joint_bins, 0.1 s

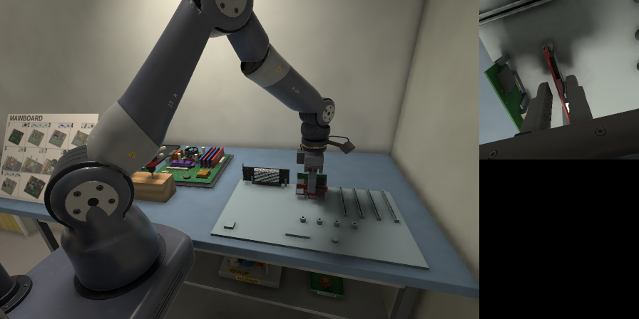R joints 44 50 77 0 53 46, 425 -356 54, 0 0 -100, -100 0 0, 20. Torso joints 539. Base. Camera -183 -334 424, 86 28 -42, 27 -96 -7

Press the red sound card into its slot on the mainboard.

128 128 128 128 128 129 0 128 128 128 128
